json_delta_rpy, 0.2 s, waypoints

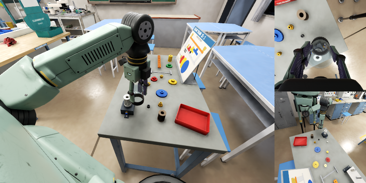R 507 226 180, 1 0 -100, -99 12 -1, 54. Base. Camera 226 45 494, 63 40 -67, 54 -84 0

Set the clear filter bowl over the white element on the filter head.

{"arm": {"position": {"x": 9.1, "y": 32.0, "z": 0.0}, "rotation": {"roll": 0.0, "pitch": 0.0, "yaw": 28.5}, "grip": 0.38}, "base": {"forward": -0.1, "left": 0.0, "turn_left": 0.0}}
